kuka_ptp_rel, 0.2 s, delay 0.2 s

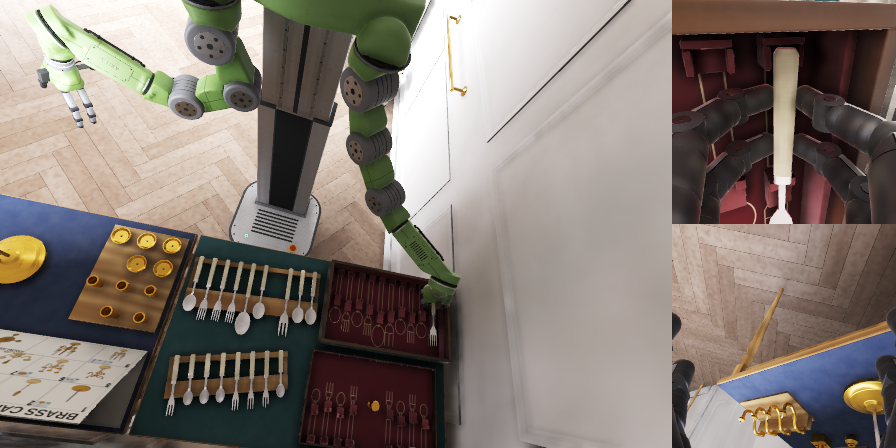R joints 76 -22 76 74 125 142 -12, 188 -619 260, 8 -30 -95, 49 84 -23, 126, tips 18 -74 147, 18 74 147, -18 74 147, -18 -74 147. L joints 50 26 13 50 139 88 20, 406 680 31, -3 36 -93, -5 93 36, 9, tips 18 12 146, 18 -12 146, -18 -12 146, -18 12 146. Torso joints 739. Base. Camera 767 127 1100, -46 11 -88, -20 95 22

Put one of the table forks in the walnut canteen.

L: GRIP(14.1)
L: SET_thumb({thumb_x 0.0, thumb_y 1.4, thumb_z 0.2})
L: SET_index({index_x 0.0, index_y -2.4, index_z -0.4})
L: SET_middle({middle_x 0.0, middle_y -2.4, middle_z -0.4})
L: SET_ring({ring_x 0.0, ring_y 1.5, ring_z 0.4})
